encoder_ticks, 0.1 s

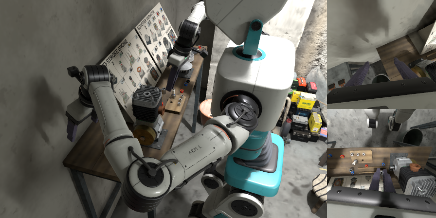R joints 104 34 -85 129 -87 87 -81, 356 -65 183, 22 12 -97, 4 99 13, 12. L joints 107 68 -88 110 -92 83 32, 508 318 230, 42 -7 -91, -18 -98 0, 93. Torso joints 345. Base. Camera 34 773 824, 29 -70 -65, -92 -39 0
3232,2430,1076,3512,1064,3033,1129,12,3262,2825,1045,3302,1007,2992,2417,93,345,0,0,2048

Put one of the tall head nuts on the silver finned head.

3271,2397,1128,3493,1058,3032,1027,0,3261,2826,1044,3301,1007,2991,2416,93,345,0,0,2048
